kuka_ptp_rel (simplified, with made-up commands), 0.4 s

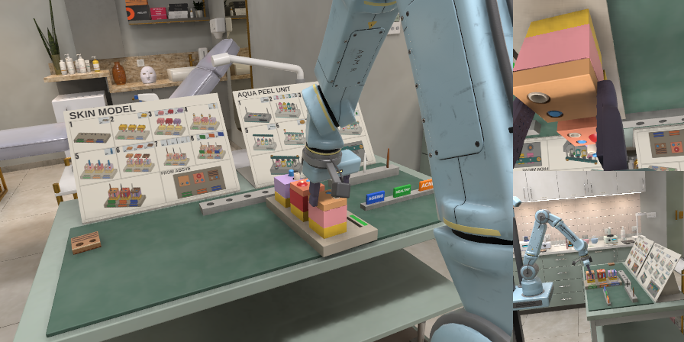R joints 1 17 -6 123 0 32 -26, 493 -45 109, 23 1 -97, -7 100 -1, 53. Torso joints 488. Camera -77 265 409, 89 -30 -34, -34 -94 -7

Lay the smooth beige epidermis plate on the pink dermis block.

PTP_REL {A1 0.14, A2 0.08, A3 0.09, A4 -0.18, A5 -0.01, A6 0.48, A7 -0.25}
GRIP(67.7)
